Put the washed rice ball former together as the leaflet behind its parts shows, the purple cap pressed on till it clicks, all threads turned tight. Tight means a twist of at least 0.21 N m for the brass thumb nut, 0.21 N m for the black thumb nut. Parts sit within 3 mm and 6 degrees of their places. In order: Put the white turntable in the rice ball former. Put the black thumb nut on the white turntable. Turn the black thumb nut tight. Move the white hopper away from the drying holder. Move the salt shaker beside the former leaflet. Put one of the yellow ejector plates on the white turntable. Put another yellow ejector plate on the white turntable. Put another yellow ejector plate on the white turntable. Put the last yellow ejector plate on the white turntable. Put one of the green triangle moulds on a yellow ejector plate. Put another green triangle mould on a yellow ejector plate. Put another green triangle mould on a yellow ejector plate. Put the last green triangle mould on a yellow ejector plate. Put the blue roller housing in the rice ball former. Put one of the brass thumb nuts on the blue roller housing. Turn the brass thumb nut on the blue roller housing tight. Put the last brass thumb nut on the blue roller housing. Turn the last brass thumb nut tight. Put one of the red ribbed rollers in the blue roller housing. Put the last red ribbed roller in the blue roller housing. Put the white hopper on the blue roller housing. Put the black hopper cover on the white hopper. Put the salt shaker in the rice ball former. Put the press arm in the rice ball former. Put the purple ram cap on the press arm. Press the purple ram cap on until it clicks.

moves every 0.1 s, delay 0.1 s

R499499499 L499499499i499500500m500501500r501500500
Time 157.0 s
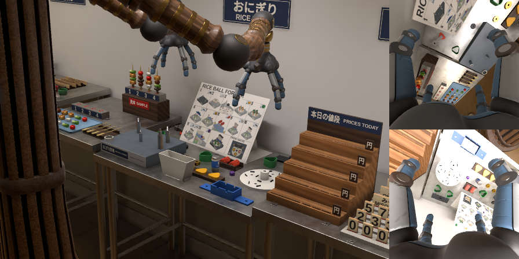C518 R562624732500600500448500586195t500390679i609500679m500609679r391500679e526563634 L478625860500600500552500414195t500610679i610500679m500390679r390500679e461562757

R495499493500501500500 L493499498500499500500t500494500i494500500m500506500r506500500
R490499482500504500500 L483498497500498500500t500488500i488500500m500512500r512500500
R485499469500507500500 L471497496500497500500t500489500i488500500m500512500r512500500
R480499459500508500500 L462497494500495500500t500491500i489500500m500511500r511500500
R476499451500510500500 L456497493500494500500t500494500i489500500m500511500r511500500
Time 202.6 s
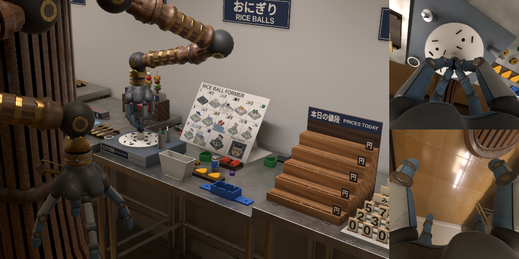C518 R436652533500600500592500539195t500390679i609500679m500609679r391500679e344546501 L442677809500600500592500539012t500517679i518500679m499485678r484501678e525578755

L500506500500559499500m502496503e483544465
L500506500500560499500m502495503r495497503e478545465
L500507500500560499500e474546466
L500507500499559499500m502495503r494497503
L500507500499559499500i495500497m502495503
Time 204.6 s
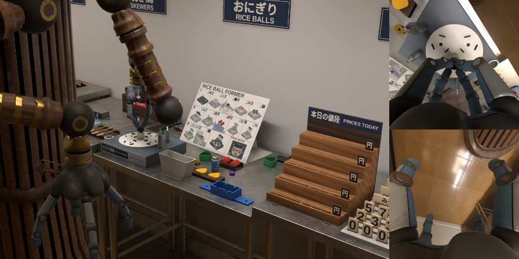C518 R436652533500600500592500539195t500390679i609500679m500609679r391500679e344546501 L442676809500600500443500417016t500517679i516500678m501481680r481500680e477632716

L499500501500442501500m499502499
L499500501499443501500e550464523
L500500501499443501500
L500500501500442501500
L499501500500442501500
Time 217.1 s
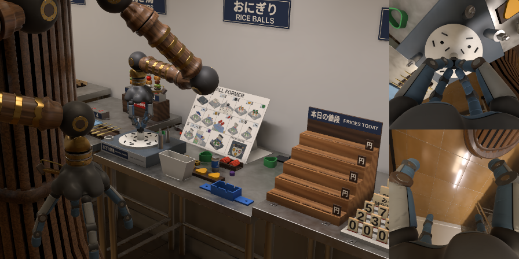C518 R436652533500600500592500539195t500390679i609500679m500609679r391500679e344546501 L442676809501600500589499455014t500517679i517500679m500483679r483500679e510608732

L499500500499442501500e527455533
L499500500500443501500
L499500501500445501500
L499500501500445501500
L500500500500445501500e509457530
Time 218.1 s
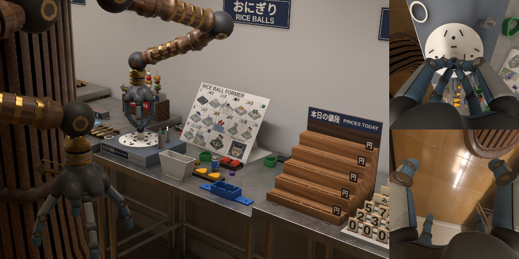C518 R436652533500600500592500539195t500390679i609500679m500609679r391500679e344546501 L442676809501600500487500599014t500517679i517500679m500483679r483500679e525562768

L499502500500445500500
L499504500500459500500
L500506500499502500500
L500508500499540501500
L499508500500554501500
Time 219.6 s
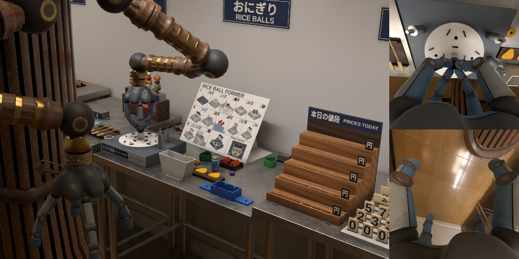C518 R436652533500600500592500539195t500390679i609500679m500609679r391500679e344546501 L442677809499600500600501503012t500517679i518500679m500485678r485501678e519594742

L500508500500560499500i498500499r493495503e468543468
L500508500499560499500r493495504e464541470
L500508501499560499500m500494504r492496504
L500508500499559498500m500494504
L500508500498559499500i497501499m500494504r491497505
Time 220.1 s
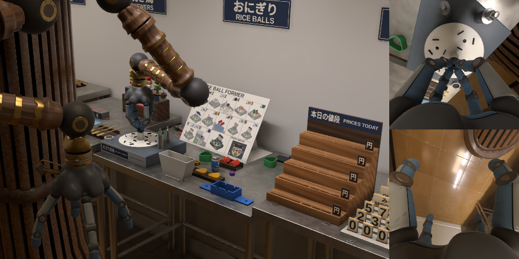C518 R436652533500600500592500539195t500390679i609500679m500609679r391500679e344546501 L442677809499600501546501411013t500517679i518500679m500484678r485499678e501617725

L500508500498560499500r491497504
L500508500498560499500m501494503r491498504
L500508500498560499500
L499508500498560499500i498501499r492499504
L499508501498559499500m502494504r492500504
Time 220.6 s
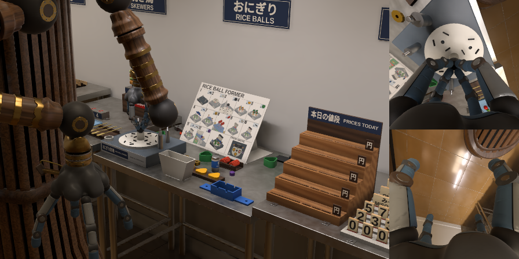C518 R436652533500600500592500539195t500390679i609500679m500609679r391500679e344546501 L442677809499600501440501420014t500517679i517500679m499483679r483498679e473634713

L500508501498557500500
L500504501498540500500i499500498r491500504
L500499500498517500500m503493504
L500498500i501499500r497501501
Lm502498500r505501497
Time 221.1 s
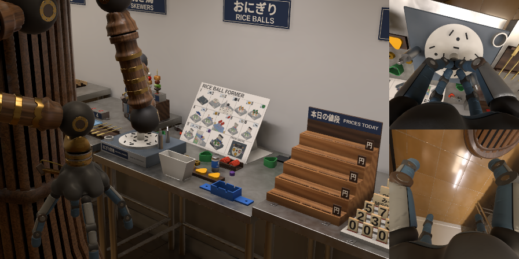C518 R436652533500600500592500539195t500390679i609500679m500609679r391500679e344546501 L442677809500600500403500476018t500517679i515501677m501479682r476498682e457639712

Lm499504498r507501497
Li501500501m499505497
Lr503501499
hold
hold
L500501503
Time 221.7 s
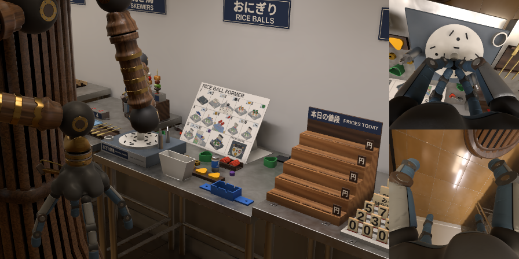C518 R436652533500600500592500539195t500390679i609500679m500609679r391500679e344546501 L442676809500600500403500476015t500517679i517500679m501482679r483500679e456638712

hold
hold
L499501501500493499500t500501500i501500500m499499500r499500500
L500501502501484499500t500507500i507500500m499494500r493500500
L500500502501481500500t500512500i512500500m500488500r488500500
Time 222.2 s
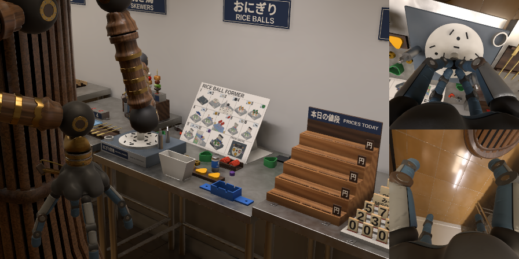C518 R436652533500600500592500539195t500390679i609500679m500609679r391500679e344546501 L442677809500600500404500472015t500517679i517500679m500482679r483500679e456638712

L499500501500481500500t500513500i513500500m500487500r487500500
L499501501500481500500
L500501501500481500500
L500500501499481500500
L499501501499482500500
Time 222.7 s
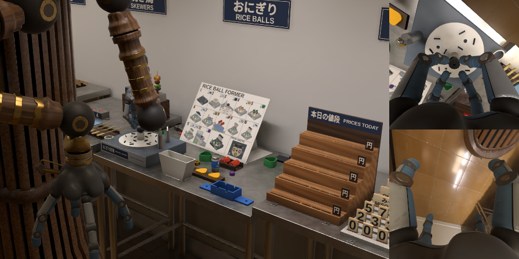C518 R436652533500600500592500539195t500390679i609500679m500609679r391500679e344546501 L442677810500600501421501439042t500531679i531500679m500469679r469500679e463637713

L499505501500489500500
L500508501
L499510501
L499510501
hold
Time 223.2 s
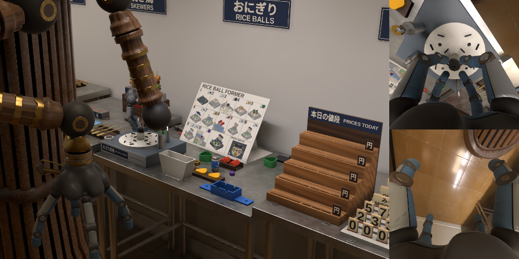C518 R436652533500600500592500539195t500390679i609500679m500609679r391500679e344546501 L442679810501600500433500426043t500532679i531500679m500469679r469500679e467636713

hold
hold
Lt500496500i495500500m500506500r505500500
hold
Lt500496500i495500500m500506500r505500500
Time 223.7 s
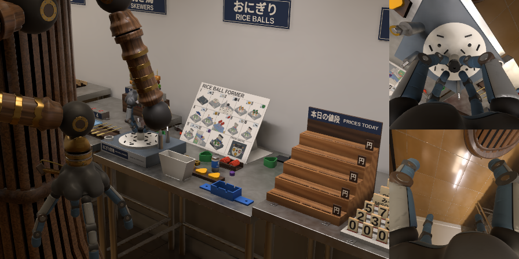C518 R436652533500600500592500539195t500390679i609500679m500609679r391500679e344546501 L442681810500600500432501426039t500530679i530500679m500471679r470500679e467636713

Lt500496501i495500500m500506500r506500500
Lt500496500i495500500m500506500r506500500
Lt500495500i495500500m500506500r506500500
Lt500499499i497500499m500507499r501500499
Lt500496498i494500497m500506497r507500497
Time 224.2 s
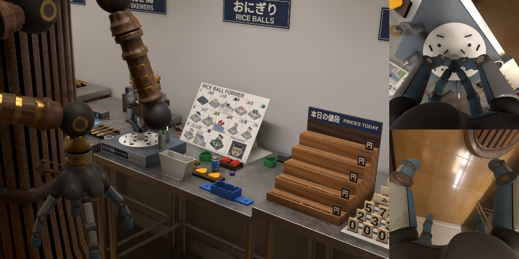C518 R436652533500600500592500539195t500390679i609500679m500609679r391500679e344546501 L442681810500600500432501426027t500525680i524500680m500478680r477500680e467636713

Lt500490494i486500492m500515491r515500491
Lt500483492i478500488m500522486r524500487
Lt500483491i477500487m500523486r524500486
hold
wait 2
L499500501500511500500
